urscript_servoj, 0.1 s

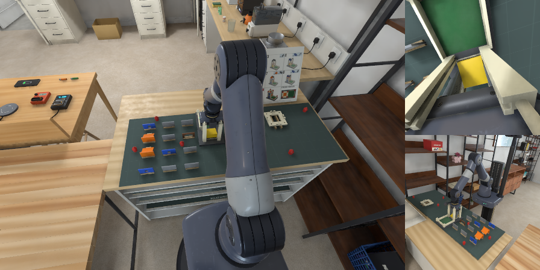R joints 4 52 85 0 45 3, 532 -31 48, -2 0 -100, -12 -99 0, 53. Torso joints 530. Base. Camera 13 136 747, 58 -14 -80, -23 -97 0
servoj([0.0665, 0.8993, 1.4766, 0.0025, 0.7879, 0.0472])
rq_move(132)
set_torso([0.530])
set_base([0.000, 0.000, 0.0000])

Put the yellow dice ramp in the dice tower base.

servoj([0.0654, 0.9113, 1.4764, 0.0026, 0.7762, 0.0482])
rq_move(155)
set_base([0.000, 0.000, 0.0004])
